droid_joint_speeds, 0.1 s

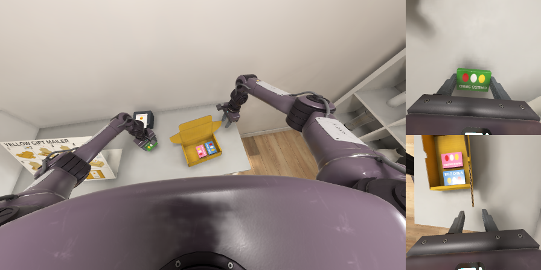R joints 64 23 -84 46 -70 -2 3, 557 -173 145, -8 19 -98, 96 29 -3, 40. L joints 36 35 -54 54 -60 -32 -47, 490 305 45, 0 1 -100, -72 69 0, 74. Torso joints 910. Base. Camera 122 -4 841, 46 -3 -89, -7 -100 0

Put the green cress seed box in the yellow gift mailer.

[0.00, -0.01, 0.00, -0.01, 0.00, 0.01, -0.01, 0.64, -0.32, 0.28, 0.42, 1.12, -0.66, -0.38, 1.57, 0.35, -0.001, 0.000, 0.000, 0.00]
